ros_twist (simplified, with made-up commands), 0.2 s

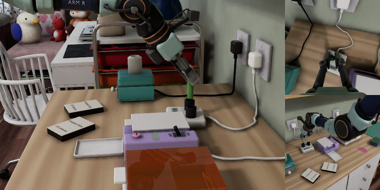R 630 39 111, 59 15 -79, 25 -97 0, 13. Camera 460 -818 373, 5 94 -33, 100 -7 -3

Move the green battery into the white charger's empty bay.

twist: {linear: {x: -0.009, y: -0.095, z: -0.005}, angular: {x: 0.00, y: 0.00, z: 0.00}}
gripper: {position: 0.000}
